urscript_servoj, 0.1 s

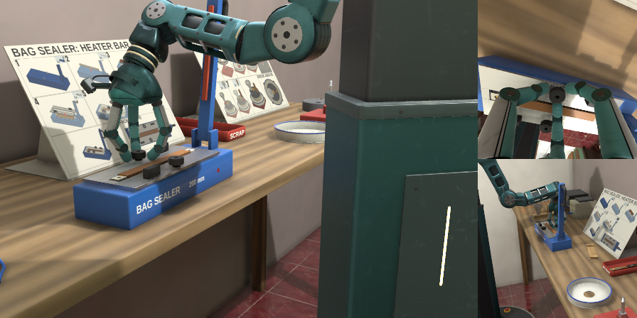R joints -51 13 88 38 -90 107, 278 347 82, 1 0 -100, 60 -80 1, 33, tips 0 -25 152, 21 12 152, -22 13 152. Torso joints 807. Base. Camera -702 353 326, 95 -19 -26, -20 -98 0
servoj([-0.8836, 0.2297, 1.5363, 0.6674, -1.5651, 1.8712])
rq_move(199)
set_thumb([0.000, -0.025, 0.152])
set_index([0.021, 0.012, 0.152])
set_middle([-0.022, 0.013, 0.152])
set_torso([0.807])
set_base([0.000, 0.000, 0.0000])

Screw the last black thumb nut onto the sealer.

servoj([-0.8775, 0.3322, 1.3818, 0.7059, -1.8200, 1.4930])
rq_move(213)
set_thumb([0.000, -0.022, 0.152])
set_index([0.017, 0.010, 0.152])
set_middle([-0.018, 0.011, 0.152])
set_base([0.000, 0.000, -0.0001])
